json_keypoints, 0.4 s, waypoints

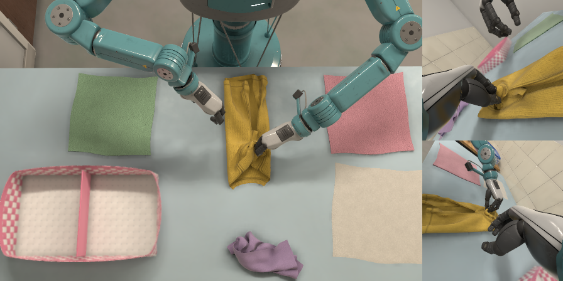R 483 -94 904, 1 0 -100, 64 77 0, 28, tips 15 25 124, 21 69 125, 4 68 125. L 573 55 818, 18 -34 -92, -47 79 -39, 0, tips 15 -38 126, 22 -51 126, 5 -49 125. Base. Camera 843 -85 2042, -23 0 -97, 0 100 0
{"right": {"points": [482.0, -93.6, 1024.0, 467.5, -112.3, 903.9, 498.3, -74.9, 904.2], "thumb": [15.2, 25.1, 124.4], "index": [20.8, 68.6, 125.3], "middle": [4.1, 68.5, 124.9]}, "left": {"points": [550.7, 96.2, 928.8, 568.2, 62.9, 814.4, 577.6, 47.0, 822.2], "thumb": [14.9, -38.4, 125.6], "index": [21.8, -50.8, 125.8], "middle": [5.0, -48.6, 125.3]}, "base": [0.0, 0.0, 0.000]}

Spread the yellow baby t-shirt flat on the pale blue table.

{"right": {"points": [482.0, -93.4, 1024.2, 467.5, -112.1, 904.1, 498.2, -74.8, 904.3], "thumb": [15.0, 24.5, 124.2], "index": [20.7, 68.8, 125.4], "middle": [3.8, 69.3, 125.6]}, "left": {"points": [551.1, 122.0, 914.1, 569.3, 70.4, 806.8, 575.1, 54.5, 817.3], "thumb": [18.9, -74.3, 108.6], "index": [18.2, -27.1, 114.1], "middle": [5.1, -38.1, 119.1]}, "base": [0.0, -0.1, 0.000]}
